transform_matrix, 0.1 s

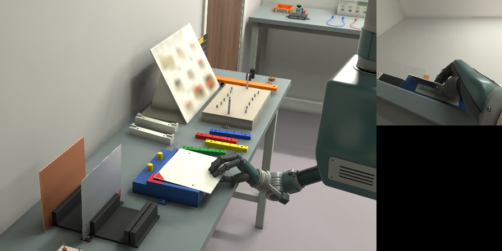R 451 -217 44, 65 75 -13, 15 4 99, 0, tips 11 38 124, 21 49 124, 4 52 124, -12 53 122, -27 51 110. Base. Camera -92 982 815, 43 -80 -43, -87 -49 4
matrix: -0.745 0.154 0.649 0.451 0.661 0.038 0.749 -0.217 0.091 0.987 -0.130 0.044; gripper: 0.000; thumb: 0.011 0.038 0.124; index: 0.021 0.049 0.124; middle: 0.004 0.052 0.124; ring: -0.012 0.053 0.122; little: -0.027 0.051 0.110
base: 0.000 0.000 0.000

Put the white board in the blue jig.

matrix: -0.750 0.162 0.642 0.452 0.654 0.036 0.756 -0.212 0.099 0.986 -0.133 0.045; thumb: 0.018 0.071 0.108; index: 0.020 0.037 0.118; middle: 0.005 0.046 0.122; ring: -0.012 0.047 0.119; little: -0.026 0.048 0.109
base: 0.000 0.000 0.001
